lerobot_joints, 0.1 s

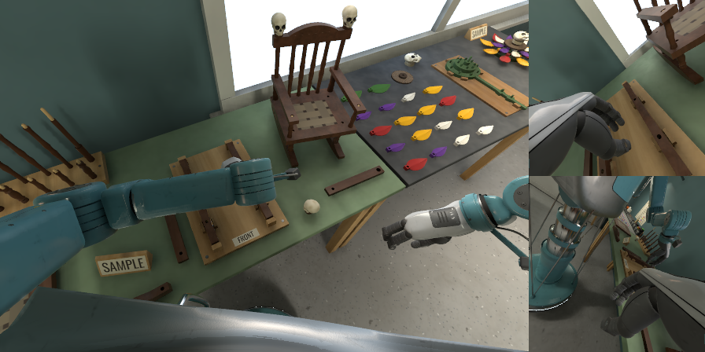R joints 69 75 -97 113 111 -43 -74, 327 -271 876, 1 1 -100, -2 100 1, 35, tips 15 22 125, 24 72 126, 7 71 126. L joints 46 20 -74 109 9 -113 108, 421 103 870, 2 -2 -100, -77 -64 0, 25, tips 15 -27 124, 24 -67 126, 6 -67 125. Torso joints 356. Base. Camera 122 10 1399, 54 6 -84, 12 -99 0
{"right_j1.pos": 68.8, "right_j2.pos": 75.0, "right_j3.pos": -97.3, "right_j4.pos": 112.5, "right_j5.pos": 110.5, "right_j6.pos": -43.3, "right_j7.pos": -74.0, "right_grip.pos": 36, "right_thumb_x.pos": 15.4, "right_thumb_y.pos": 21.9, "right_thumb_z.pos": 124.8, "right_index_x.pos": 24.2, "right_index_y.pos": 71.6, "right_index_z.pos": 125.9, "right_middle_x.pos": 6.6, "right_middle_y.pos": 71.3, "right_middle_z.pos": 125.8, "left_j1.pos": 46.0, "left_j2.pos": 20.0, "left_j3.pos": -73.9, "left_j4.pos": 108.8, "left_j5.pos": 8.9, "left_j6.pos": -113.2, "left_j7.pos": 108.0, "left_grip.pos": 26, "left_thumb_x.pos": 14.7, "left_thumb_y.pos": -27.0, "left_thumb_z.pos": 124.5, "left_index_x.pos": 23.7, "left_index_y.pos": -67.3, "left_index_z.pos": 125.8, "left_middle_x.pos": 6.4, "left_middle_y.pos": -67.0, "left_middle_z.pos": 125.3, "t1.pos": 355.6, "forward.pos": 0.0, "left.pos": 0.0, "turn_left.pos": 0.0}

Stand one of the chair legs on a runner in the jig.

{"right_j1.pos": 68.8, "right_j2.pos": 75.0, "right_j3.pos": -97.2, "right_j4.pos": 112.2, "right_j5.pos": 110.8, "right_j6.pos": -43.4, "right_j7.pos": -74.4, "right_grip.pos": 36, "right_thumb_x.pos": 15.5, "right_thumb_y.pos": 21.7, "right_thumb_z.pos": 124.8, "right_index_x.pos": 24.2, "right_index_y.pos": 72.1, "right_index_z.pos": 125.9, "right_middle_x.pos": 6.6, "right_middle_y.pos": 71.9, "right_middle_z.pos": 125.7, "left_j1.pos": 46.1, "left_j2.pos": 19.8, "left_j3.pos": -73.9, "left_j4.pos": 108.4, "left_j5.pos": 9.0, "left_j6.pos": -113.2, "left_j7.pos": 107.9, "left_grip.pos": 26, "left_thumb_x.pos": 14.6, "left_thumb_y.pos": -26.8, "left_thumb_z.pos": 124.5, "left_index_x.pos": 23.7, "left_index_y.pos": -67.2, "left_index_z.pos": 125.8, "left_middle_x.pos": 6.4, "left_middle_y.pos": -67.2, "left_middle_z.pos": 125.7, "t1.pos": 355.6, "forward.pos": -18.4, "left.pos": 43.9, "turn_left.pos": 1.8}
